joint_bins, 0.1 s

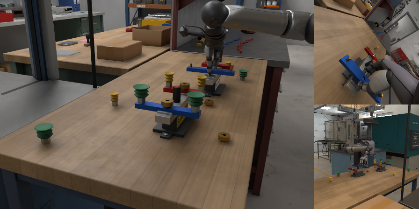R joints 147 97 38 115 51 110 -73, 368 -464 973, 1 1 -100, -9 -100 -1, 19, tips 12 25 104, 20 56 105, 5 56 104, -8 35 47. Torso joints 773. Base. Camera 288 456 1204, 25 -90 -37, -96 -27 2

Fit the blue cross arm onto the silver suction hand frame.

127 128 127 128 128 127 129 12 128 128 128 128 128 128 128 128 128 128 128 128 128 128 128 128
